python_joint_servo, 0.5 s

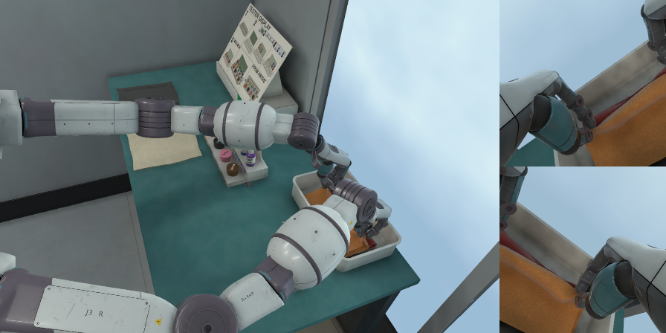R joints 98 25 -57 56 48 -62 21, 1029 -207 77, 0 -1 -100, 100 9 0, 0, tips 22 49 152, 29 67 153, 6 69 153. L joints 101 9 -62 51 40 -65 35, 1027 -6 82, 0 0 -100, -100 7 0, 0, tips 24 -44 153, 37 -59 154, 6 -55 152. Torso joints 409. Base. Camera 457 -675 968, 28 65 -70, 93 -36 4
right.servo_j([1.705, 0.438, -1.002, 0.986, 0.840, -1.081, 0.363])
right.gripper.move(0.000)
right.move_thumb(0.022, 0.049, 0.152)
right.move_index(0.029, 0.067, 0.153)
right.move_middle(0.006, 0.069, 0.153)
left.servo_j([1.760, 0.157, -1.087, 0.887, 0.692, -1.132, 0.619])
left.gripper.move(0.000)
left.move_thumb(0.024, -0.044, 0.153)
left.move_index(0.037, -0.059, 0.154)
left.move_middle(0.006, -0.055, 0.152)
torso.move(0.409)
base.move(0.000, 0.000, 0.000)

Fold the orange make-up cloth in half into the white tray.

right.servo_j([1.716, 0.396, -1.028, 0.876, 0.859, -1.013, 0.325])
right.move_thumb(0.025, 0.073, 0.142)
right.move_index(0.029, 0.052, 0.146)
right.move_middle(0.007, 0.060, 0.149)
left.servo_j([1.762, 0.107, -1.085, 0.759, 0.693, -1.057, 0.573])
left.move_thumb(0.024, -0.069, 0.143)
left.move_index(0.029, -0.045, 0.147)
left.move_middle(0.006, -0.051, 0.149)
